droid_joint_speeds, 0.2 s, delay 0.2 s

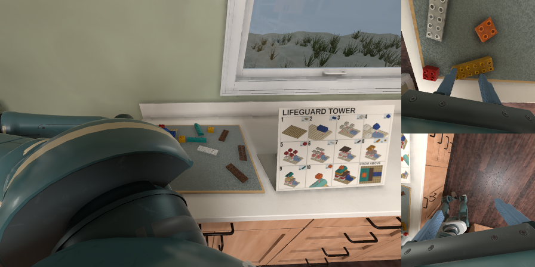R joints -16 143 44 84 -39 106 -150, 385 -272 465, 0 0 -100, 0 -100 0, 110. L joints 77 146 -104 140 -100 68 43, 84 464 60, 0 1 -100, 74 -68 -1, 48. Torso joints 457. Base. Head 57 37. Camera 77 73 499, 43 67 -60, 84 -54 0

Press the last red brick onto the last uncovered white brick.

[-0.04, 0.01, -0.01, -0.03, -0.01, 0.00, -0.03, 0.00, 0.00, -0.04, 0.01, 0.01, -0.01, 0.02, 0.05, 0.57, 0.000, -0.170, 0.074, 0.00, 0.00, 0.00]
